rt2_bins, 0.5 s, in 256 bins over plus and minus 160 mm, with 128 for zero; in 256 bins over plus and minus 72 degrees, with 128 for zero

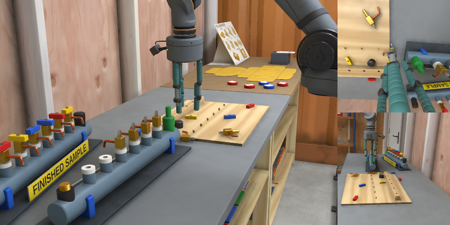R 579 -218 115, 3 -9 -100, -69 71 -8, 47. Base. Camera 179 806 397, 39 -88 -27, -92 -40 -2

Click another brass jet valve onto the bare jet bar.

0 127 126 98 124 132 164 161 128 128 128
